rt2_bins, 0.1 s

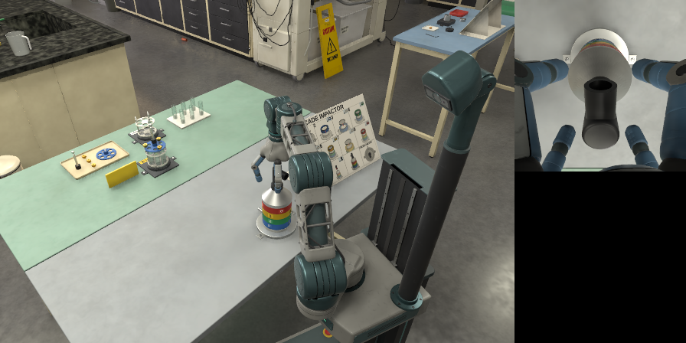R 113 -317 222, 1 0 -100, 91 -42 1, 99, tips 0 -59 157, 59 0 157, 0 59 158, -59 0 158. Base. Camera 605 634 1063, -32 -73 -61, -91 42 -2

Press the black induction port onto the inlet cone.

0 128 128 138 125 128 128 96 128 128 128 128 128 128 128 128 128 128 128 128 128 128 128
